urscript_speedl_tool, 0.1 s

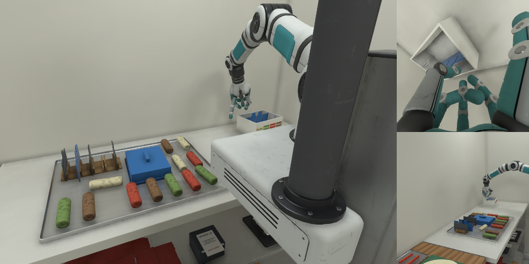R 235 365 1209, 27 93 25, -52 -8 85, 21, tips 0 -19 147, 111 -36 130, 11 15 147, -11 15 147, 20 6 93. Base. Camera 1375, 0 39 92, 100 0 0

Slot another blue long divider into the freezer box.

speedl(in_tool([0.012, 0.003, -0.008, 0.00, 0.00, 0.00]), a=5)
rq_move(221)
set_thumb([0.000, 0.000, 0.000])
set_index([0.000, 0.000, 0.000])
set_middle([0.000, 0.000, 0.000])
set_ring([0.000, 0.000, 0.000])
set_little([0.000, 0.000, 0.000])
set_base([0.004, 0.190, -0.01])
